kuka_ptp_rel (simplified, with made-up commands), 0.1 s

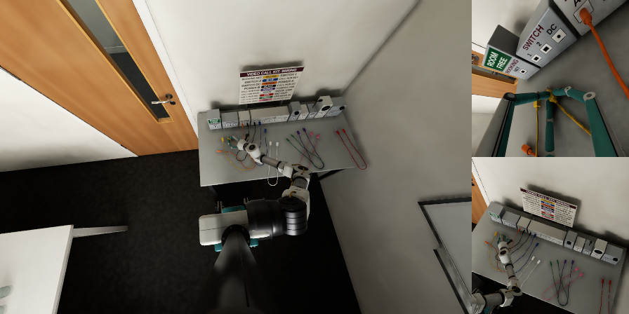R joints 33 35 -76 73 -42 -5 -86, 654 -39 14, 67 53 -53, -41 -33 -85, 8, tips 0 -6 197, 12 4 199, -12 5 199. Torso joints 484. Base. Camera 32 -15 1203, 36 -4 -93, -13 -99 0

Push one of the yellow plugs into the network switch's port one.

PTP_REL {A1 0.10, A2 0.07, A3 -0.14, A4 0.12, A5 0.06, A6 -0.09, A7 0.05}
GRIP(9.3)
SET_index({index_x -1.1, index_y -1.0, index_z -1.1})
SET_middle({middle_x 1.0, middle_y -1.0, middle_z -1.0})
